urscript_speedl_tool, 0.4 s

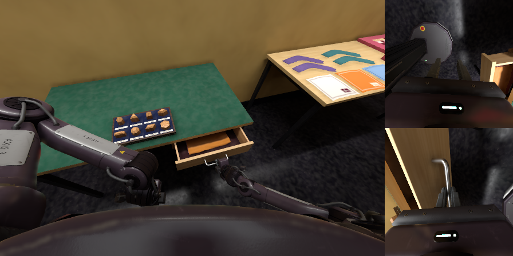R 155 803 311, -19 74 64, 20 67 -71, 10. L -139 615 74, 0 100 0, 1 0 100, 40. Base. Head 0 54. Camera 1509, 0 82 58, 100 0 0

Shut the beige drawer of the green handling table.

speedl(in_tool([0.002, -0.073, 0.066, 0.00, 0.00, 0.00]), a=5) # right
rq_move(255) # right
speedl(in_tool([0.000, 0.000, 0.000, 0.00, 0.00, 0.00]), a=5) # left
rq_move(162) # left
set_base([0.000, 0.000, 0.000])
set_head([0.00, 0.00])
